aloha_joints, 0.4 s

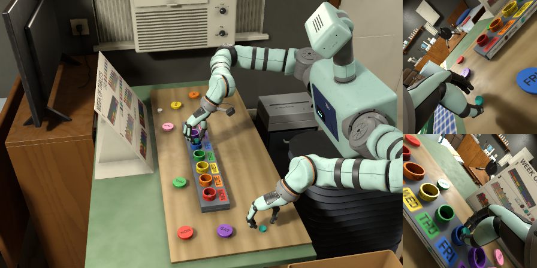R joints 100 47 -67 105 89 -98 102, 572 -30 70, -2 0 -100, 99 17 -2, 14, tips 12 26 104, 18 52 105, 3 53 105. L joints 52 116 -44 137 83 -54 76, 448 341 40, -2 0 -100, -100 1 2, 37, tips 12 -15 105, 18 -64 105, 4 -64 105. Torso joints 137. Base. Camera 734 1069 871, -13 -81 -57, -99 17 -1
[0.910, 2.019, -0.761, 2.392, 1.444, -0.937, 1.321, 0.46, 0.012, -0.015, 0.105, 0.018, -0.064, 0.105, 0.004, -0.064, 0.105, 1.738, 0.813, -1.177, 1.833, 1.559, -1.713, 1.773, 0.17, 0.012, 0.026, 0.104, 0.018, 0.052, 0.105, 0.003, 0.053, 0.105, 0.137, 0.000, 0.000, 0.000]

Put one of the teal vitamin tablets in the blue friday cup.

[0.910, 2.019, -0.761, 2.392, 1.444, -0.937, 1.321, 0.45, 0.012, -0.014, 0.105, 0.018, -0.064, 0.105, 0.003, -0.064, 0.105, 1.735, 0.818, -1.177, 1.838, 1.557, -1.711, 1.772, 0.00, 0.013, 0.032, 0.103, 0.018, 0.050, 0.105, 0.004, 0.050, 0.104, 0.137, 0.000, 0.000, 0.000]
